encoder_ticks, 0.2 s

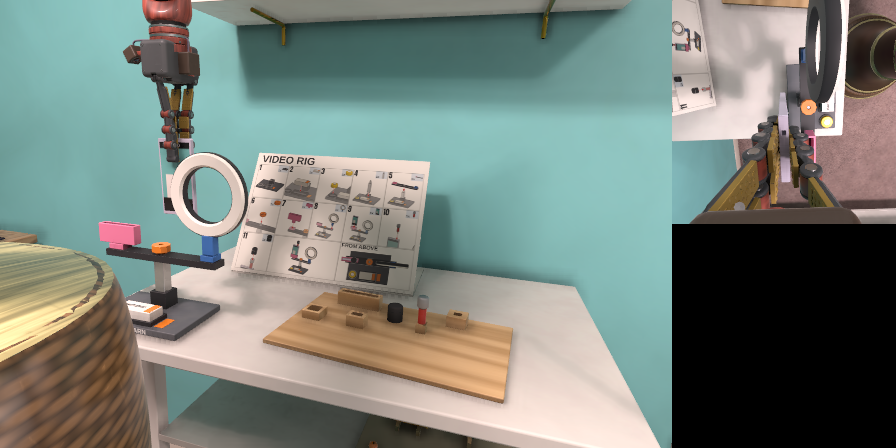R joints -12 4 30 96 -1 50 105, 544 108 1086, 0 -2 -100, -100 4 0, 8. Torso joints 279. Camera -148 -388 1142, 94 27 -22, 28 -96 3
1909,2094,2384,3140,2035,2619,3243,8,279

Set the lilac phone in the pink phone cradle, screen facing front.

1842,2081,2389,3155,2043,2615,3305,0,279
